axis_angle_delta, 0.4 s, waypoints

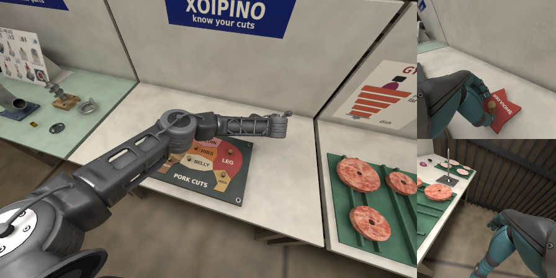R 360 -388 246, 15 12 -98, 21 -97 -9, 96, tips 15 -12 123, 21 106 124, 4 106 125, -13 107 122. L 750 221 42, 46 -1 -89, -3 -100 0, 35, tips 15 -21 125, 24 -71 125, 6 -72 125, -10 -40 66. Base. Head 43 55. Camera 213 50 645, 42 40 -82, 69 -73 0

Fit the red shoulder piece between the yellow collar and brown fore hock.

right position: 0.0 0.0 0.0
left position: 0.8 0.0 -1.0; rotation: -0.32 -0.85 -0.41 0.2; gripper: 2.0; thumb: 0.0 -0.8 0.0; index: 0.0 0.8 0.0; middle: 0.0 0.8 0.0; ring: 0.0 0.0 0.0
base: 0.0 0.0 0.0
